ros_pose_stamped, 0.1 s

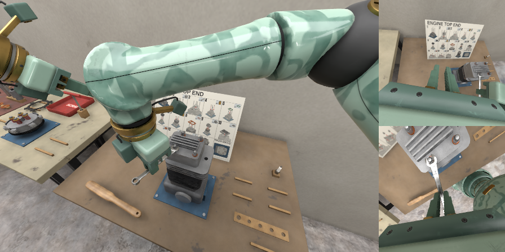R 364 89 282, 3 0 -100, -66 -75 -1, 10. L 491 235 405, 59 -40 -70, -57 -82 0, 15. Base. Head 0 41. Camera 179 -1 569, 75 0 -66, 0 -100 0
right_pose: {position: {x: 0.3641, y: 0.0890, z: 0.2821}, orientation: {x: -0.935, y: 0.355, z: -0.012, w: 0.003}}
right_gripper: {position: 0.0101}
left_pose: {position: {x: 0.4910, y: 0.2353, z: 0.4054}, orientation: {x: 0.882, y: -0.274, z: 0.368, w: 0.114}}
left_gripper: {position: 0.0152}
base: {forward: 0.0000, left: 0.0000, turn_left: 0.000}
head: {pan: 0.001, tilt: 0.722}

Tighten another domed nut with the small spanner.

right_pose: {position: {x: 0.3766, y: 0.1016, z: 0.2817}, orientation: {x: -0.899, y: 0.437, z: -0.015, w: 0.008}}
right_gripper: {position: 0.0002}
left_pose: {position: {x: 0.4919, y: 0.2360, z: 0.4048}, orientation: {x: 0.882, y: -0.273, z: 0.367, w: 0.114}}
base: {forward: -0.0001, left: 0.0001, turn_left: 0.000}
